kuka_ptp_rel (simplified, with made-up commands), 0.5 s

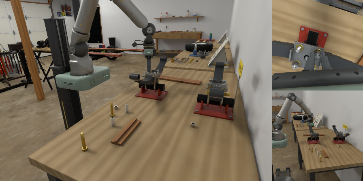R joints 6 23 25 116 -14 43 8, 469 115 959, 0 0 -100, -33 95 0, 16. Torso joints 534. Base. Camera 829 -833 1216, -40 84 -37, 91 42 -3

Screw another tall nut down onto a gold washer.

PTP_REL {A1 -11.30, A2 -1.37, A3 -13.67, A4 0.10, A5 7.95, A6 -1.03, A7 50.78}
GRIP(0.0)
